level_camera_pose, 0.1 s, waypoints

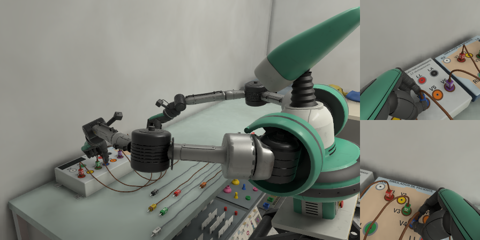R -128 544 1257, -26 93 -28, -70 1 71, 0, tips 15 36 124, 16 57 125, 7 45 62, -10 43 56, -22 42 51. L -281 530 1027, 27 93 27, 71 -1 -70, 0, tips 15 -38 124, 16 -58 126, 7 -45 63, -10 -43 56, -22 -41 51. Base. Camera 1419, 1 34 94, 100 -2 0
R468636564474593472430501571000t500500500i500500500m500500500r500500500l500500500 L430632507527593527571499430000t500500500i500500500m500500500r500500500l500500500 B500500500

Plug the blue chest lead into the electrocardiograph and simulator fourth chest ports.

R468639564475593472430503571000t505535483i507466480 L429636506528593525571498430000t505464481i508536480m500500501r500500501l501500501
